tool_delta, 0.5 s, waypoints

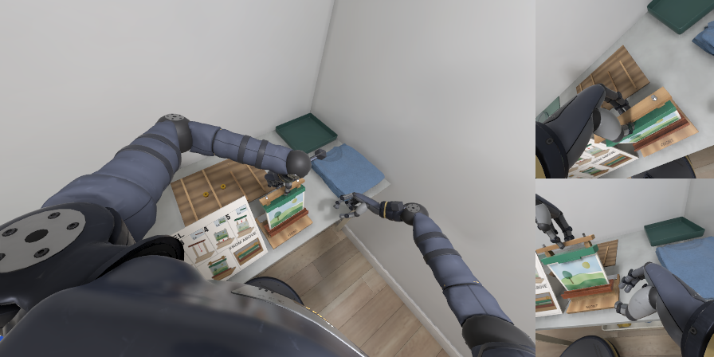R 283 642 297, -74 64 -18, -23 0 97, 25, tips 16 27 124, 23 68 126, 7 67 125, -10 40 66, -22 39 60. L 56 565 347, 12 97 -19, 51 -22 -83, 20, tips 15 -28 124, 24 -63 126, 6 -63 126, -10 -43 56, -22 -42 50. Base. Head 22 55. Camera 1586, 0 82 57, 100 0 0

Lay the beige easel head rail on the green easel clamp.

R500500500500500500499t500500500i500500500m500500500r500500500l500500500 L500500500500500500517t500507500i500491500m500491500r500503503l500501503 B500500500 E499500
